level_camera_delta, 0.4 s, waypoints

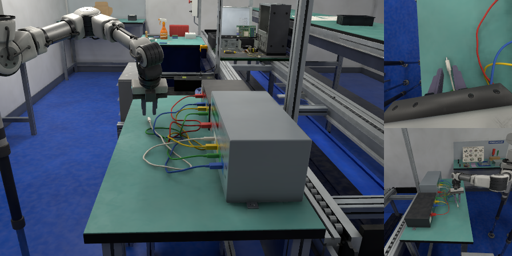R -140 383 1112, -8 92 38, 98 0 21, 23. Base. Camera 428, 1 37 93, 100 -2 0

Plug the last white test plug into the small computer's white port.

R499528510500501500500 B500500500
